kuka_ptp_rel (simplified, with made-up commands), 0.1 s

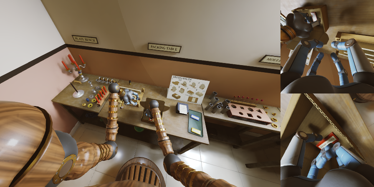R joints -40 14 15 86 -7 -93 -66, 615 18 812, 12 0 -99, 0 100 0, 52, tips 0 -34 177, -25 0 113, 0 37 179, 16 0 147. L joints -1 8 12 119 27 -108 -48, 630 211 1023, 34 -41 -85, -55 65 -53, 44, tips 0 32 179, 32 0 179, 0 -31 179, -32 0 179. Torso joints 513. Base. Camera 112 20 1755, 64 16 -75, 24 -97 0

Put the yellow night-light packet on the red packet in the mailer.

R: PTP_REL {A1 0.09, A2 0.09, A3 0.12, A4 2.53, A5 -0.07, A6 -2.58, A7 -0.56}
R: GRIP(51.1)
R: SET_thumb({thumb_x 0.0, thumb_y 1.9, thumb_z -1.0})
R: SET_middle({middle_x 0.2, middle_y -1.2, middle_z 0.3})
L: GRIP(43.6)
